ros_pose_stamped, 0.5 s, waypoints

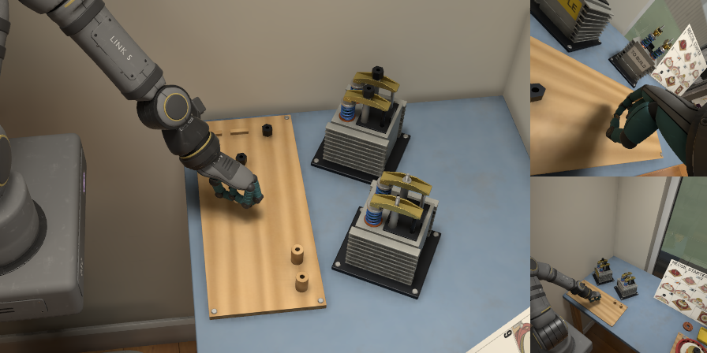R 410 94 29, 0 0 -100, 87 -50 0, 2, tips 15 28 90, 16 48 92, 5 37 55. Base. Camera 355 -720 1071, 8 64 -77, 99 -12 0
pose: {position: {x: 0.4100, y: 0.0936, z: 0.0295}, orientation: {x: -0.866, y: -0.499, z: 0.001, w: 0.001}}
gripper: {position: 0.0018}
thumb: {thumb_x: 0.0149, thumb_y: 0.0278, thumb_z: 0.0903}
index: {index_x: 0.0159, index_y: 0.0479, index_z: 0.0917}
middle: {middle_x: 0.0054, middle_y: 0.0366, middle_z: 0.0549}
base: {forward: 0.0000, left: 0.0000, turn_left: 0.000}

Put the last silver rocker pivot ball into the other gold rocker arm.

pose: {position: {x: 0.5602, y: 0.0113, z: 0.1371}, orientation: {x: -0.867, y: -0.499, z: 0.000, w: 0.001}}
gripper: {position: 0.0000}
thumb: {thumb_x: 0.0153, thumb_y: 0.0312, thumb_z: 0.0891}
index: {index_x: 0.0163, index_y: 0.0446, index_z: 0.0902}
middle: {middle_x: 0.0054, middle_y: 0.0366, middle_z: 0.0547}
base: {forward: 0.0000, left: 0.0001, turn_left: 0.000}
